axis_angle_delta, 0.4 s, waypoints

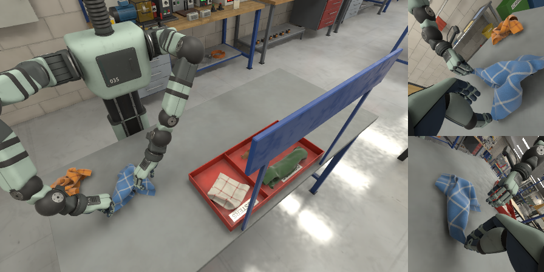R 451 -262 55, -1 0 -100, 8 100 -1, 0, tips 13 30 106, 18 41 105, 4 41 107, -11 38 102. L 435 -98 81, -1 0 -100, -20 98 0, 39, tips 13 -14 105, 18 -65 105, 3 -64 105, -10 -65 103. Base. Camera 922 -155 770, -58 39 -72, 57 82 -1

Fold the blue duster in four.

right position: 0.0 0.1 0.0; rotation: -0.43 -0.82 -0.38 0.3; thumb: 0.3 3.5 -1.7; index: -0.2 -1.9 -1.0; middle: 0.0 -1.2 -0.7; ring: 0.0 0.0 0.0
left position: 1.5 0.4 -1.5; rotation: -0.04 -0.44 0.90 1.3; gripper: 3.9; thumb: 0.0 0.0 0.0; index: 0.0 0.0 0.0; middle: 0.0 0.0 0.0; ring: 0.0 0.0 0.0
base: 0.0 0.0 0.0
